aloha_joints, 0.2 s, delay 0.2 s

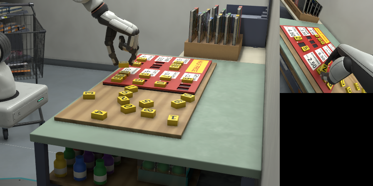R joints -15 -14 129 1 30 -21, 513 158 942, 3 0 -100, 93 37 3, 19, tips 21 38 176, 21 93 178, 10 63 91, -15 60 82, -31 59 74. Torso joints 396. Base. Camera 949 -1244 1319, -24 91 -33, 96 26 2
[-0.261, -0.246, 2.258, 0.015, 0.531, -0.369, 0.14, 0.021, 0.038, 0.176, 0.021, 0.093, 0.178, 0.010, 0.063, 0.091, -0.015, 0.060, 0.082, -0.031, 0.059, 0.074, 0.396, 0.000, 0.000, 0.000]

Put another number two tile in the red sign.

[-0.506, -0.157, 2.191, -0.487, 0.531, 0.370, 0.03, 0.022, 0.045, 0.175, 0.022, 0.087, 0.176, 0.010, 0.062, 0.092, -0.015, 0.060, 0.081, -0.030, 0.058, 0.075, 0.396, 0.000, 0.000, 0.000]
